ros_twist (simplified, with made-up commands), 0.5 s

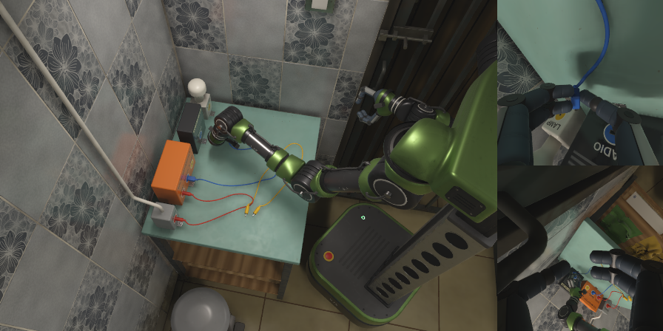R 377 -139 955, 67 18 -72, -73 32 -60, 24, tips 0 -21 130, 12 20 130, -12 20 130. L 723 221 827, 41 -43 -80, 1 89 -46, 6, tips 0 7 142, 12 -16 132, -12 -16 132. Base. Camera 36 731 2156, 34 -32 -89, -71 -70 -2

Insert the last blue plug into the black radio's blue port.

right_twist: {linear: {x: 0.000, y: 0.000, z: 0.000}, angular: {x: 0.00, y: 0.00, z: 0.00}}
right_gripper: {position: 0.024}
right_thumb: {thumb_x: 0.000, thumb_y: 0.000, thumb_z: 0.000}
right_index: {index_x: 0.000, index_y: 0.000, index_z: 0.000}
right_middle: {middle_x: 0.000, middle_y: 0.000, middle_z: 0.000}
left_twist: {linear: {x: 0.004, y: 0.041, z: -0.003}, angular: {x: -0.88, y: -0.13, z: 0.36}}
left_gripper: {position: 0.000}
left_thumb: {thumb_x: 0.000, thumb_y: 0.000, thumb_z: 0.000}
left_index: {index_x: 0.000, index_y: 0.000, index_z: 0.000}
left_middle: {middle_x: 0.000, middle_y: 0.000, middle_z: 0.000}
cmd_vel: {linear: {x: 0.000, y: 0.000}, angular: {z: 0.000}}
